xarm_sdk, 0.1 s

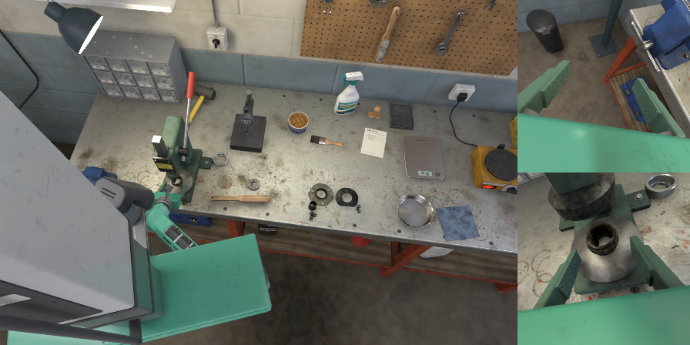R 558 -31 65, 79 -30 -53, -36 -93 0, 80. L 376 381 115, 61 43 -67, 57 -82 0, 104. Base. Camera -191 -256 1553, 44 -9 -90, -22 -97 -2
right.set_servo_cartesian([557.6, -31.1, 64.9, -179.9, -58.0, -20.9])
right.set_gripper_position(654)
left.set_servo_cartesian([376.1, 381.2, 115.0, -180.0, -48.2, 34.9])
left.set_gripper_position(850)
base.move(0.0, 0.0, 0.0)

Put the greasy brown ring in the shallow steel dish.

right.set_servo_cartesian([579.2, -39.0, 60.3, -179.8, -58.0, -20.9])
left.set_servo_cartesian([376.2, 381.4, 115.0, -179.9, -48.2, 34.9])
base.move(0.1, -0.2, 0.0)
